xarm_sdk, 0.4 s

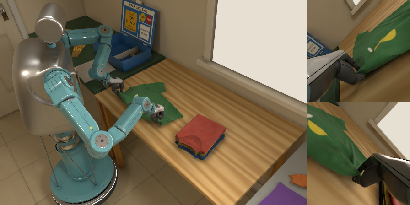R 503 -271 37, 0 0 -100, 93 37 0, 0, tips 16 38 124, 17 57 125, 7 45 63. L 373 62 38, 0 0 -100, -94 -35 0, 0, tips 16 -39 123, 17 -56 124, 7 -45 63. Base. Camera 196 -1210 989, 23 73 -64, 93 -35 -7
right.set_servo_cartesian([503.2, -270.8, 37.0, -180.0, 0.1, 111.6])
right.set_gripper_position(0)
right.move_thumb(16.0, 37.7, 123.7)
right.move_index(16.8, 57.3, 125.0)
right.move_middle(6.7, 44.6, 62.7)
left.set_servo_cartesian([373.0, 61.9, 37.6, 179.9, 0.0, -69.7])
left.set_gripper_position(0)
left.move_thumb(16.1, -39.1, 122.8)
left.move_index(16.6, -55.6, 124.0)
left.move_middle(6.8, -44.8, 63.0)
base.move(0.0, 0.0, 0.0)

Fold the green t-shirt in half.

right.set_servo_cartesian([501.5, -271.2, 35.1, -179.9, 0.1, 111.6])
right.set_gripper_position(9)
right.move_thumb(14.9, 33.4, 123.7)
right.move_index(15.7, 60.3, 125.0)
right.move_middle(6.7, 42.6, 70.6)
left.set_servo_cartesian([371.4, 61.6, 35.5, 179.9, -0.1, -69.7])
left.move_thumb(15.6, -41.6, 122.3)
left.move_index(17.1, -52.5, 123.0)
left.move_middle(6.8, -44.8, 64.6)
